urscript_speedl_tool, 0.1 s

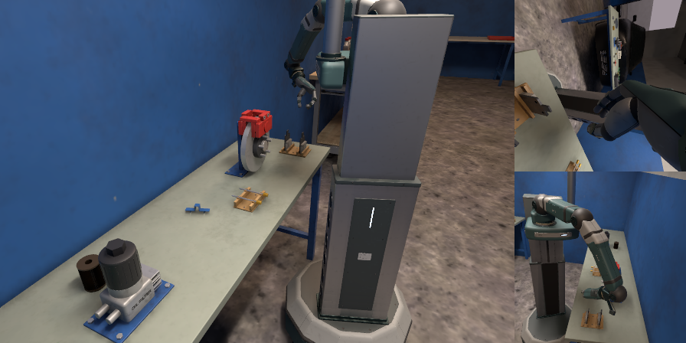R 218 429 1504, -29 74 -61, 90 0 -43, 24, tips 15 27 124, 21 66 125, 4 66 125. Base. Camera 671, -1 46 89, 100 1 0

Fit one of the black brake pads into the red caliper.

speedl(in_tool([0.070, -0.003, 0.075, 0.00, 0.00, 0.00]), a=5)
rq_move(191)
set_thumb([0.000, 0.000, 0.000])
set_index([0.000, 0.000, 0.000])
set_middle([0.000, 0.000, 0.000])
set_base([0.000, 0.000, 0.00])
